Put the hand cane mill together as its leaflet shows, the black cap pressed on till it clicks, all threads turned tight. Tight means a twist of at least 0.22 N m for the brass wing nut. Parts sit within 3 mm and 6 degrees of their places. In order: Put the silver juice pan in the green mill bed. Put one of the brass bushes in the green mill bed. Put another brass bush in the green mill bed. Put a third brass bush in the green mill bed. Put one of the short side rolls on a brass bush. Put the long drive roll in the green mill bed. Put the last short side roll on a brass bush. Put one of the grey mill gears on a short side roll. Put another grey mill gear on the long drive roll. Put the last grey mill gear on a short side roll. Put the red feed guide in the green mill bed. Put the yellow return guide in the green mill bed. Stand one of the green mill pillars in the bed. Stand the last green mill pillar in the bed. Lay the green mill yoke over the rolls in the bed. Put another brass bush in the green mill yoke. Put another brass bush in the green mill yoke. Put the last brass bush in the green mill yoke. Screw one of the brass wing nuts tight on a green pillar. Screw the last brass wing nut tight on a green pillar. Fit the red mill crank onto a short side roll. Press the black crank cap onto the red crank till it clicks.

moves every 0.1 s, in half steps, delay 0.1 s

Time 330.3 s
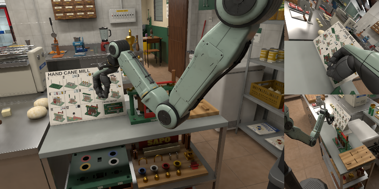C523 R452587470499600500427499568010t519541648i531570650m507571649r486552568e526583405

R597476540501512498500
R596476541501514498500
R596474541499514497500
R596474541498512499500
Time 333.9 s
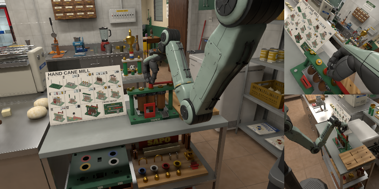C523 R509581493497600501447497585010t519541648i531570650m507571649r486552568e548586413

R500526500
R500530500498498499500
R501530503t504530488i497486495
R501528503
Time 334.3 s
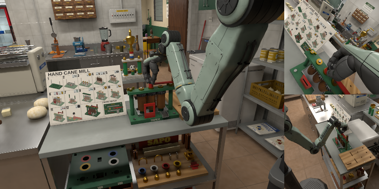C523 R509582493496600502446496584010t519541648i531569649m507570648r486552568e549587412

R500520500
R500512500
R499506502
R499500502
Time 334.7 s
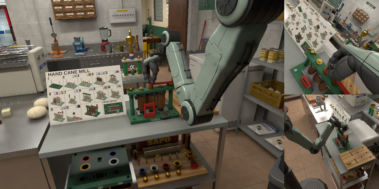C523 R509581493497600502446497584010t519541648i531570650m507570648r486552568e549587412

R500498500
R500500500
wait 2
R500498500
R499496502
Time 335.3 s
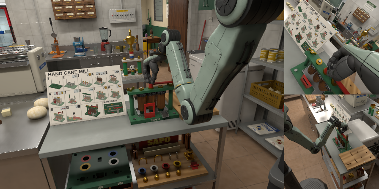C523 R509581493497600501446498584010t519541648i531570650m507570649r486552568e549586413

R499496502
R500496500
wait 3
R500500500
R500502500
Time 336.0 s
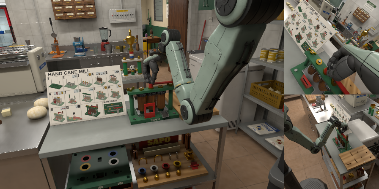C523 R509581493497600501446498584010t519541648i531570650m507570649r486552568e549586413

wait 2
Rt501515495i498492497m500493497
Rt500500501i500499500m500499500
Rt500499500i500501500m500501500
hold
Rt500500499i500501500m500501500
Ri500501500m500502500
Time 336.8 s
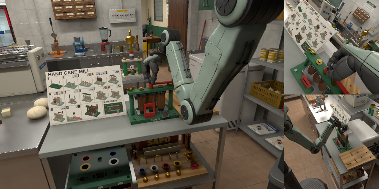C523 R509581493497600501446498584014t519538649i532572650m507571649r486552568e549586413

Rt500496500i500506500m500506500r500500501
Rt500495499i499508499m500508500r500498505
Rt500495500i499507500m501507501r500499506
Rt500498500i499502500m501502501r500499506
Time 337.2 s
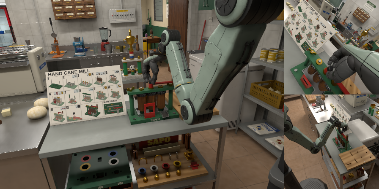C523 R509581493497600501446498584024t519534648i531578649m507578649r487550571e549586413

R500494500r500499506
R500482500r500498505
R500468500t500501500r500499504
R500454500
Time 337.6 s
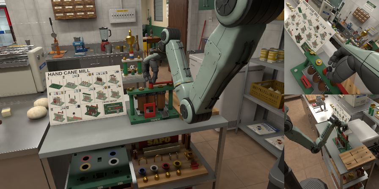C523 R509579493497600501446498584026t519533649i531579650m508579650r487549578e548586414

R500446500
R500446500r500500501
R500456500
R499470502
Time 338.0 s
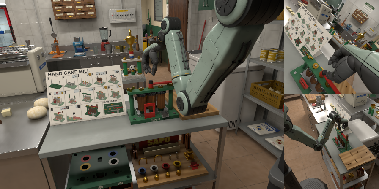C523 R509567493497600501446497584025t519534648i531579650m508579650r487549579e546581421

R499484502
R497494501502500501500
hold
hold
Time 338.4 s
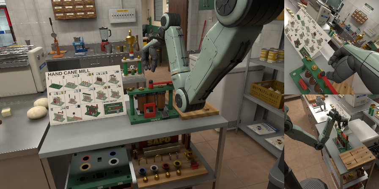C523 R509564494496600502446497584025t519534649i531579650m508579650r487549580e545579424

hold
hold
hold
hold
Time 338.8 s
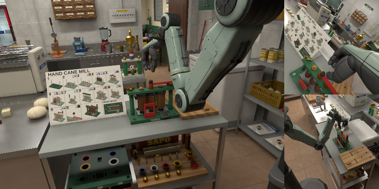C523 R509564494496600502446497584025t519534649i531579650m508579650r487549580e545579424

hold
hold
hold
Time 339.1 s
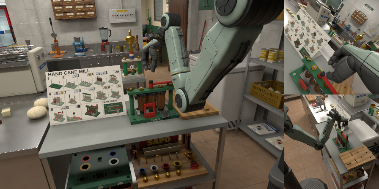C523 R509564494496600502446497584025t519534649i531579650m508579650r487549580e545579424

hold
hold
hold
hold
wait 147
done
